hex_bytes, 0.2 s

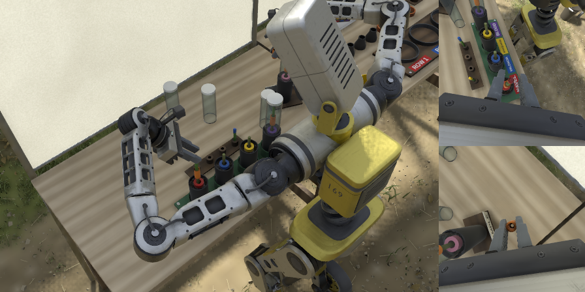R 171 1134 1338, -43 90 -6, -15 0 99, 16. L -91 1008 779, 65 75 11, 18 -1 -98, 26. Base. Camera 1261, -2 78 62, 100 3 0

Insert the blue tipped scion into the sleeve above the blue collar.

97578563286A80271DFF78997A7813800800800C30800800800
